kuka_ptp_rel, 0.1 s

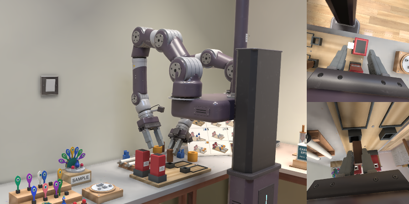R joints -3 69 18 105 -84 -42 -19, 316 -26 90, -13 67 -73, -98 -20 0, 23. L joints -5 42 28 113 6 26 0, 241 164 169, -49 0 -87, 0 100 0, 53. Torso joints 854. Base. Camera -815 1224 509, 71 -70 -10, -70 -71 2

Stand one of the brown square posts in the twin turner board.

R: GRIP(0.1)
